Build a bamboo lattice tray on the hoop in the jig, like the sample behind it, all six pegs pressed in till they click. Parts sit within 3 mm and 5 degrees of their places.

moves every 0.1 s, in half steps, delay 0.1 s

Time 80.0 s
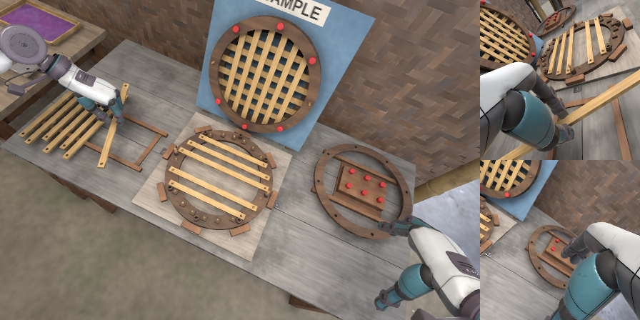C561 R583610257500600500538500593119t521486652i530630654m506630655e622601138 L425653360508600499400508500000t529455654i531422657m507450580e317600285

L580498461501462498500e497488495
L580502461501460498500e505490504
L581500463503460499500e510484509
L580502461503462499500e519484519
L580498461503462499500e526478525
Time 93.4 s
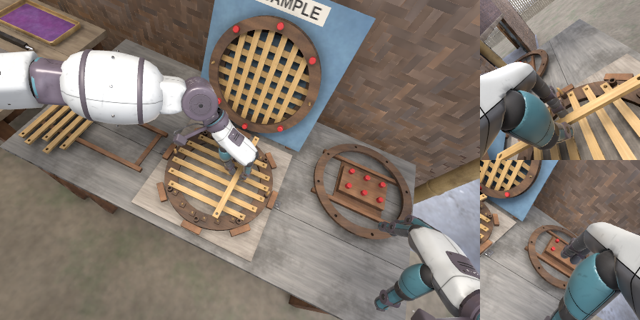C561 R583610257500600500538500593119t521486652i530630654m506630655e622600138 L518657324508600496409509540000t529452654i532420658m507450580e383587322

L502512501
hold
hold
hold
hold
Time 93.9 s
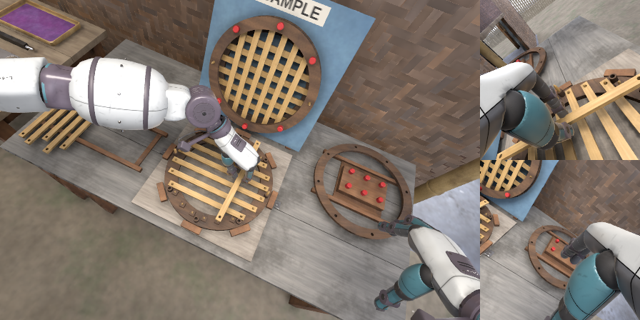C561 R583610257500600500538500593119t521486652i530630654m506630655e622601138 L520661324509600496409509540000t529452654i532420658m507450580e384588323

L492500498501498498500
L487500494503494499500
L489502494
L494506498
L499512502
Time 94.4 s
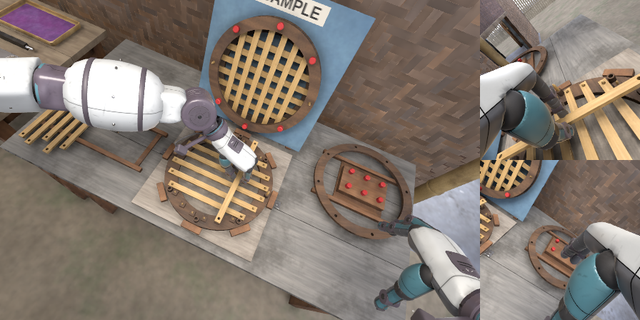C561 R582610257500600500538500593119t521486652i530630654m506630655e622601138 L518661323509600498408510538000t529452654i532420658m507450580e382587322

L499516502
L500516500
L500516500
L500514500
L500512500
